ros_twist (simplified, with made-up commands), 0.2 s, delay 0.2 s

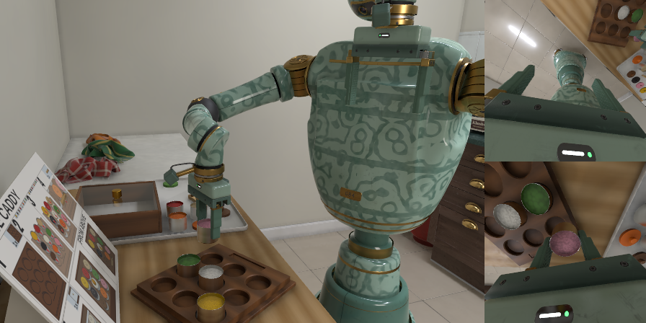R 481 -167 911, 0 -1 -100, -16 -99 1, 49. L 358 152 1222, 0 -1 -100, 0 -100 1, 110. Base. Camera 988 446 1296, -68 -68 -27, -71 70 2

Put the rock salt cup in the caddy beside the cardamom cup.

right_twist: {linear: {x: 0.003, y: 0.014, z: -0.020}, angular: {x: 0.02, y: 0.01, z: 0.04}}
right_gripper: {position: 0.039}
left_twist: {linear: {x: 0.000, y: 0.000, z: 0.000}, angular: {x: 0.00, y: 0.00, z: 0.00}}
left_gripper: {position: 0.110}
cmd_vel: {linear: {x: 0.000, y: 0.000}, angular: {z: 0.00}}
